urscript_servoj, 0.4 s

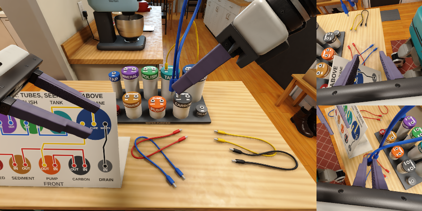R joints 111 48 -75 119 110 -73 20, 398 -48 338, 25 54 -81, 85 -51 -8, 12. L joints 102 76 -82 124 131 -67 -38, 354 143 283, 5 -72 -69, -100 -6 -1, 56. Torso joints 374. Base. Head 0 43. Camera 153 0 508, 73 0 -68, 0 -100 0
servoj([1.9403, 0.8343, -1.3169, 2.0769, 1.9270, -1.2703, 0.3510]) # right
rq_move(230) # right
servoj([1.7823, 1.3286, -1.4247, 2.1653, 2.2930, -1.1740, -0.6711]) # left
rq_move(143) # left
set_torso([0.374])
set_base([0.000, 0.000, 0.0000])
set_head([0.0008, 0.7512])

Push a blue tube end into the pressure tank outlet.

servoj([1.9378, 0.7877, -1.3174, 1.9647, 2.0533, -1.3756, 0.3532]) # right
rq_move(255) # right
set_base([0.000, 0.000, -0.0003])
